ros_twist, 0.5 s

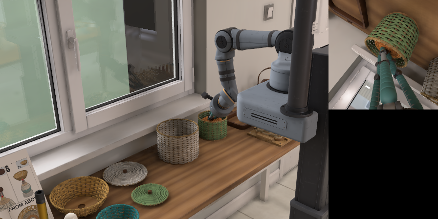R 604 -247 101, 66 -39 -65, -56 32 -76, 19. Base. Camera -595 1161 929, 68 -62 -39, -69 -73 -4

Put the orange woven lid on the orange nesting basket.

twist: {linear: {x: -0.004, y: -0.001, z: -0.002}, angular: {x: 0.02, y: 0.00, z: 0.00}}
gripper: {position: 0.029}
cmd_vel: {linear: {x: 0.000, y: 0.000}, angular: {z: 0.000}}
